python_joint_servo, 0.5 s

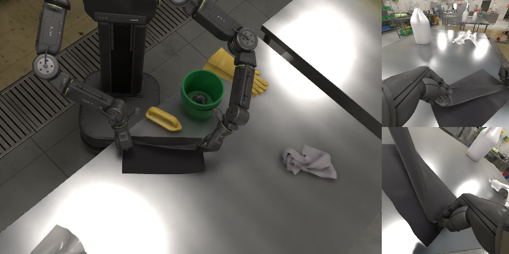R joints 63 13 -96 80 43 -56 68, 511 55 34, -20 6 -98, 94 28 -17, 0, tips 13 34 105, 19 42 105, 3 38 106, -11 38 102, -24 40 92. L joints 46 63 -58 76 113 -49 -2, 541 328 132, -20 -59 -78, -98 14 15, 0, tips 11 -47 102, 18 -39 105, 3 -41 105, -10 -38 102, -24 -40 92. Torso joints 791. Camera 1313 61 1811, -45 13 -89, 1 99 13
right.servo_j([1.107, 0.229, -1.672, 1.395, 0.751, -0.975, 1.179])
right.gripper.move(0.000)
right.move_thumb(0.013, 0.034, 0.105)
right.move_index(0.019, 0.042, 0.105)
right.move_middle(0.003, 0.038, 0.106)
right.move_ring(-0.011, 0.038, 0.102)
right.move_little(-0.024, 0.040, 0.092)
left.servo_j([0.800, 1.103, -1.013, 1.334, 1.973, -0.850, -0.035])
left.gripper.move(0.000)
left.move_thumb(0.011, -0.047, 0.102)
left.move_index(0.018, -0.039, 0.105)
left.move_middle(0.003, -0.041, 0.105)
left.move_ring(-0.010, -0.038, 0.102)
left.move_little(-0.024, -0.040, 0.092)
torso.move(0.791)

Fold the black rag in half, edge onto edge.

right.servo_j([1.097, 0.305, -1.663, 1.566, 0.525, -0.986, 1.323])
right.move_thumb(0.018, 0.073, 0.079)
right.move_index(0.014, 0.017, 0.091)
right.move_middle(0.005, 0.026, 0.098)
right.move_little(-0.023, 0.040, 0.092)
left.servo_j([0.702, 1.096, -0.957, 1.281, 2.078, -0.878, -0.301])
left.move_thumb(0.018, -0.078, 0.079)
left.move_index(0.015, -0.017, 0.092)
left.move_middle(0.005, -0.029, 0.098)
